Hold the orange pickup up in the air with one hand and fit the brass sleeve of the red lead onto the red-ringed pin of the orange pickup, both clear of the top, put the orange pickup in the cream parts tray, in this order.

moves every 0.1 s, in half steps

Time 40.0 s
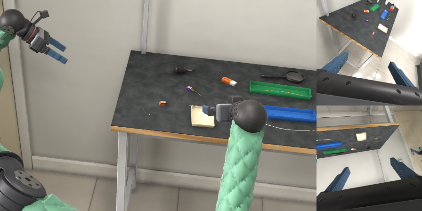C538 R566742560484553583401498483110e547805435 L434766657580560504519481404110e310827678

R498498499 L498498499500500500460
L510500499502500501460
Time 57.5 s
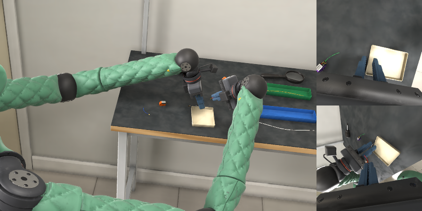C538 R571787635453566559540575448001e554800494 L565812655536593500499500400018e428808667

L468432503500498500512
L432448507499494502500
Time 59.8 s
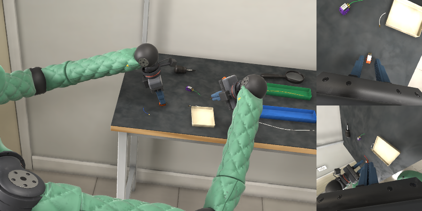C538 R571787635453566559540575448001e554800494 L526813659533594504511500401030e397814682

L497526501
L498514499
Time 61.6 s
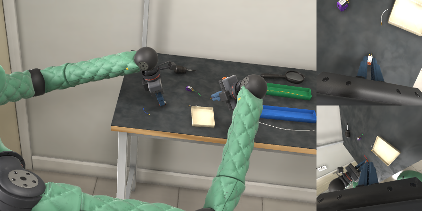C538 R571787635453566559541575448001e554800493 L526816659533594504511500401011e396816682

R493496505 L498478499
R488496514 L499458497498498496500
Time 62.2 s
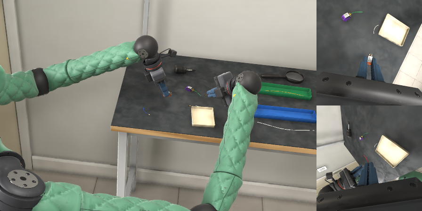C538 R566787641454566559541575448001e553800498 L531802655543590494523483404011e401816679

R463500544 L553464459441460471500
R464502539 L553462459438460471500
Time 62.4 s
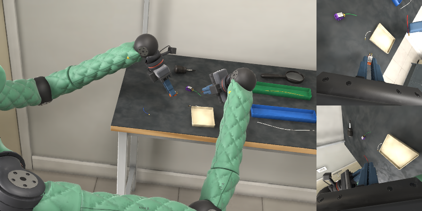C538 R563788646453566559541575448001e552800502 L536798651553583483533461414011e404823674

R467504529 L550464462440466477500
R470510520 L542468467446472481500
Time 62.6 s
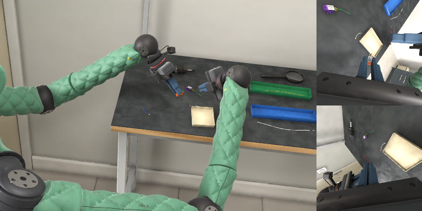C538 R560789649453566559541575448001e551800505 L542795647563573473539441430011e406829668

R475510511 L530476476460482486500
R480510507 L519484483474488490500
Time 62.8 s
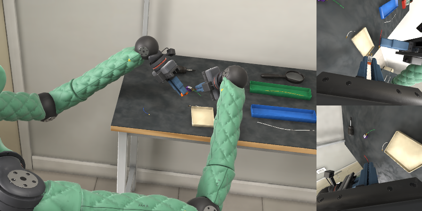C538 R557790651453566559541575448001e551801505 L545792645568565467540428443011e409834664

R484508504 L508490491487494495500
R486506504
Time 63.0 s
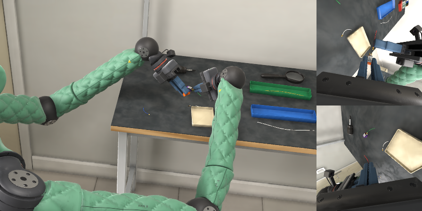C538 R556791651453566559541575448001e551802505 L547792644571562465540425448011e409836662

L497496501
hold
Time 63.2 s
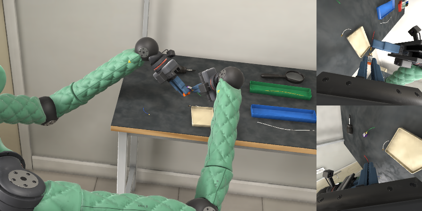C538 R555792652453566559541575448001e550803506 L547792644571561465540424448011e409836662

R498496499
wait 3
R498498499
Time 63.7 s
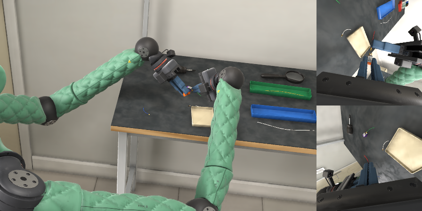C538 R555792651453566559541575448001e550803505 L547792644571562465540424448011e409835662

R501498498
hold
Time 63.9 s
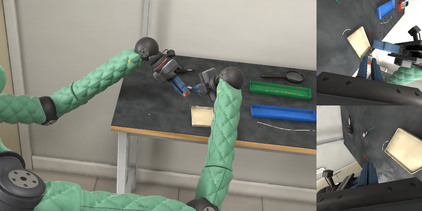C538 R555792651453566559541575448001e550803505 L547792644571562465540424448011e409835662

hold
hold
R494496499
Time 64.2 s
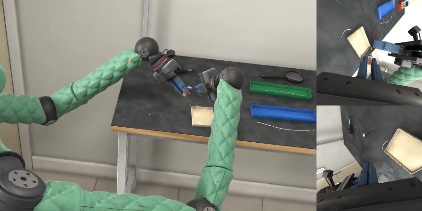C538 R555792651453566559541575448001e550803505 L547792644571562465540424448011e409835662

R491494499
R491494499
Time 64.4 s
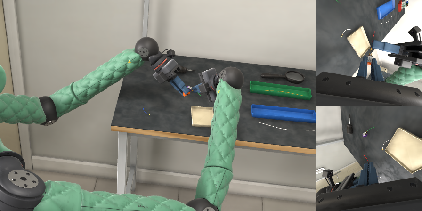C538 R555792651453566559541575448001e550803505 L547792644571562465540424448011e409835662

R491494499
hold
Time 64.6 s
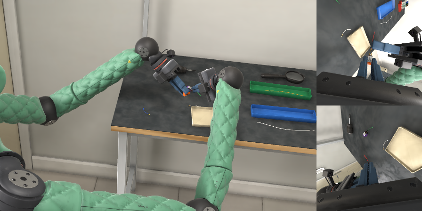C538 R554792651453566559540575448001e551803505 L547792644571562465540424448011e409835662

R496496500
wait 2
R495496497
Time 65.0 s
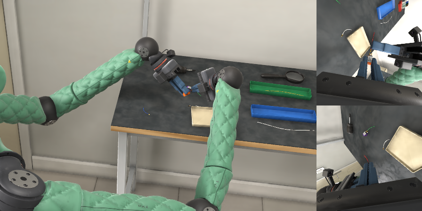C538 R554792651453566559540575448001e550803505 L547792644571562465540424448011e409835662

R493496496
R493496496
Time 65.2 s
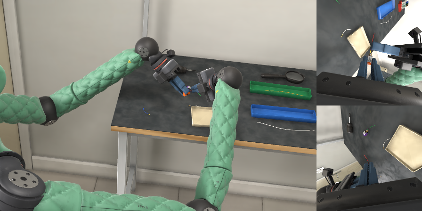C538 R553792651454566559541575448001e551803505 L547792644571562465540424448011e409835662

R493496496
R493496496
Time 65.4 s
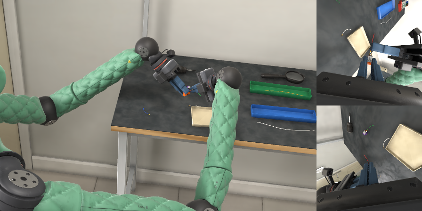C538 R553792651454566559541575448001e551803504 L547792644571562465540424448011e409835662

R491496495
R491498495
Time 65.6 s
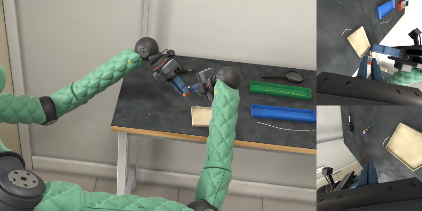C538 R552791650454566559541575448001e551803504 L547792644571562465540424448011e409835662

R491498495
R492496493
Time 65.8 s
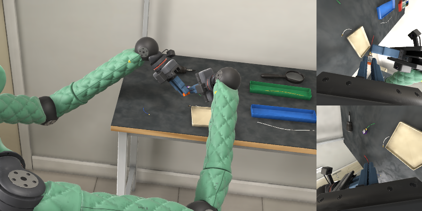C538 R552792650454566559541575448001e551803504 L547792644571562465540424448011e409835662

R492496493
hold
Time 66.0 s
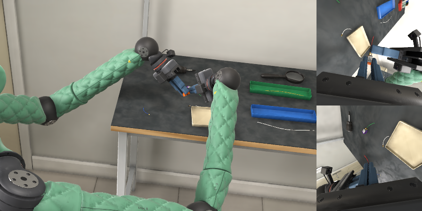C538 R552792649454566560540575448001e551804503 L546791643570562465540424448011e409835662

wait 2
R496498500
R497496501
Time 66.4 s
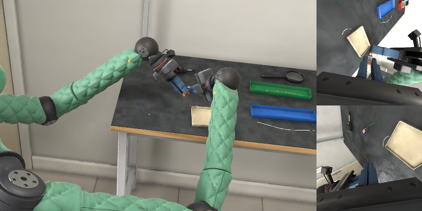C538 R552792650454566560540575448001e551804503 L546792644570562465540424448011e409835662

R500496500
R500496500
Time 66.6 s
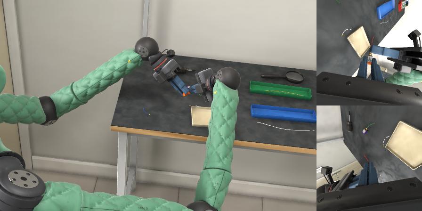C538 R552792650454566559541575448001e551803503 L547791644571562465540424448011e409835662

hold
hold
R497496498
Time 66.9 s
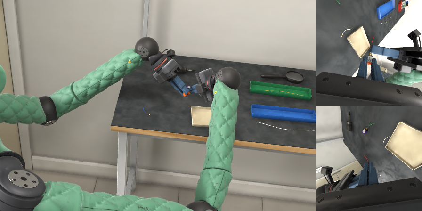C538 R552792650454566559541575448001e551803503 L547792644571561465540424448011e409835662

R495496497
hold
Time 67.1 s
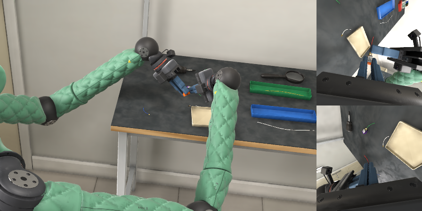C538 R552792650454566559541575448001e551803503 L547792644571562465540424448011e409835662

R493496496
hold
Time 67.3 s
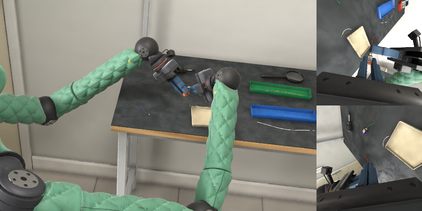C538 R552792650454566560540575448001e551804503 L546792644570562465540424448011e409835662

R491496495
hold
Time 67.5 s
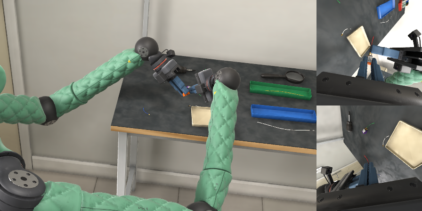C538 R552792649454566560540575448001e551804503 L546791643570562464540424448011e409835662

hold
hold
R497498498
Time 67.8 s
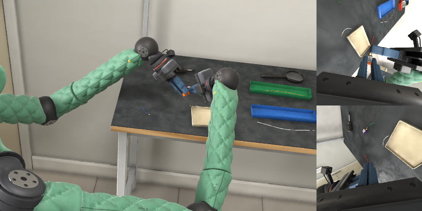C538 R551791649454566560540575448001e551804503 L546791643570562464540424448011e409835662

R497498501
R499496502
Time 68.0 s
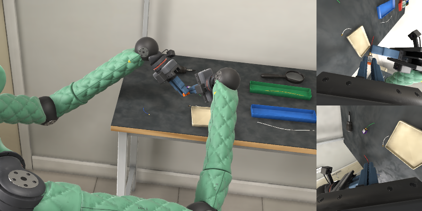C538 R552792650454566560540575448001e551804503 L546792644570562465540424448011e409835662

R499496502
hold
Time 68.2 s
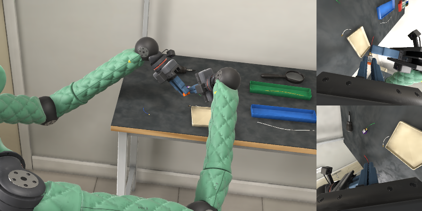C538 R552792650454566559541575448001e551803503 L547792644571562465540424448011e409835662

hold
R497496498
R497496498500500500513
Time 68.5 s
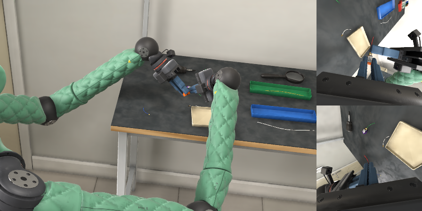C538 R552792650454566559541575448001e551803503 L547792644571562465540424448011e409835662

hold
R497496498
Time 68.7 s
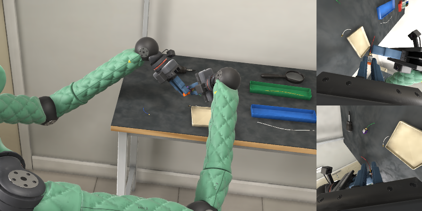C538 R552791650454566559540575448014e551803503 L547792644571562465540424448011e409835662

hold
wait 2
R507486492
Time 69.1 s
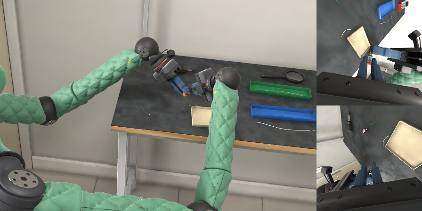C538 R552791650453566559540575448014e551803503 L547792644571562465540424448011e409835662

R516476479 L499498497502500501500
R525468457494506494500 L505502496510500506500e517488498
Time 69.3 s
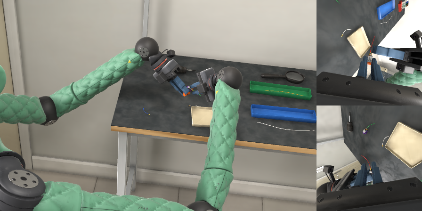C538 R553790649453566559540575448014e551802502 L547792644571562465540425448011e409835662

R527468433485510487500 L515506495522500515500
R526474407474518478500 L527514490536502525500
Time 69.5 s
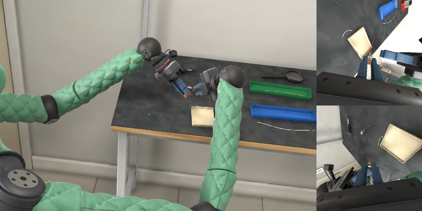C538 R557787641459571558542571443014e554799497 L548793643567567470544431443011e412832663

R524484387466526471500 L536522489550504533500
R524488378463530467500 L542526487558506540500
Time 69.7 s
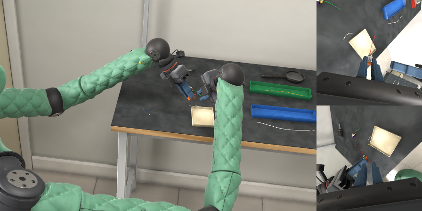C538 R559785630471581552542559431014e557792488 L552796642559579481550447432011e418824665

R524488373464532466500 L544526488562506545500e593394496
R524486373465534464500 L540528491557504545500e587400485
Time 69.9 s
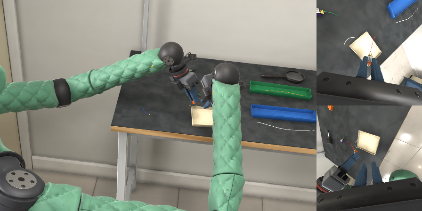C538 R562784617487589544540545420014e559786478 L557799641545589499555471421011e426813666

R522484377468534463500e509456432 L533532491547504539500e567400492
R520484394474530464500 L515532497526502522500e535438499
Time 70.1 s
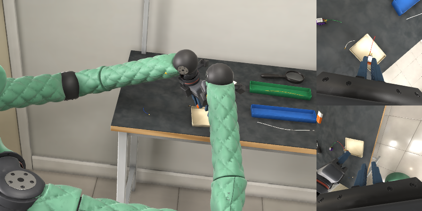C538 R565783604504594534535531411014e560780470 L561803640532594515556494417011e433802665

R515486409478526469500 L502532501511502509500
R510488434485518478500 L496522502
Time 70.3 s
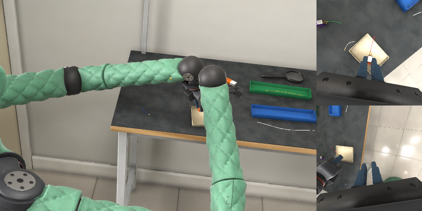C538 R567782593518595526528520406014e560777463 L562806640528594520556501417011e434799665

R506490457490512485500 L498506499
L498498499
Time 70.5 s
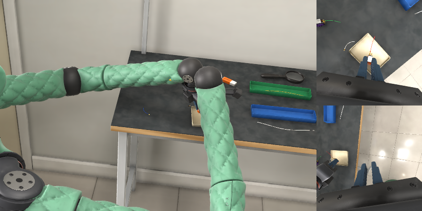C538 R568781588525595521525515404014e560775460 L562808640528594519556501417011e434800665

R499496495 L498496499
hold
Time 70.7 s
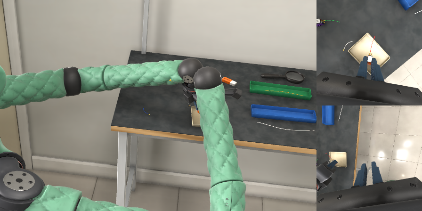C538 R568781588525595520524514404014e560775460 L562808640528594519556501417011e434800665

hold
R496496500
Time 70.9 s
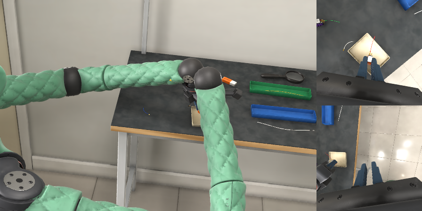C538 R568781588525595520524514404014e560775460 L562808640528594519556500417011e434800665

L496496500
R495496501
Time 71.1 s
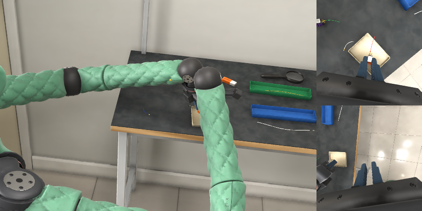C538 R568781587525595520524514404014e560775460 L562808640528594519556500417011e434800665

L496496500
hold
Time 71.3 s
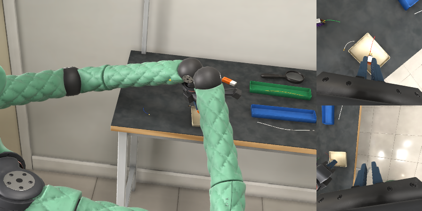C538 R568781588525595520524514404014e560775460 L562807640528594519556500417011e434800666

hold
hold
L498508499
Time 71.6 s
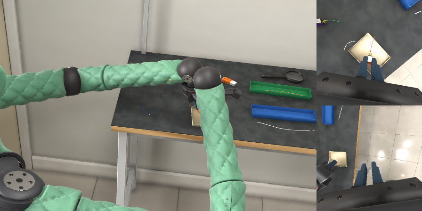C538 R568781588525595520524514404014e560775460 L562808640528594519556500417011e434800666

L500520500
L500530500
